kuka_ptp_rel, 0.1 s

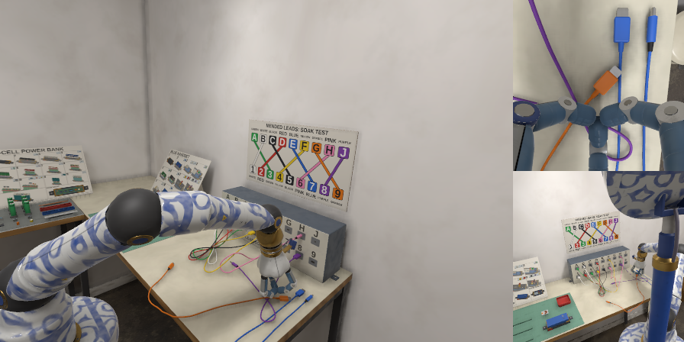R joints -114 -51 -121 84 -47 58 120, 570 -272 36, 22 -3 -98, -49 -87 -8, 2, tips 0 -12 131, 9 5 130, -4 2 130. Torso joints 426. Base. Camera 30 -677 561, 70 67 -24, 70 -71 6

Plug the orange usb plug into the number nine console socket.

GRIP(4.6)
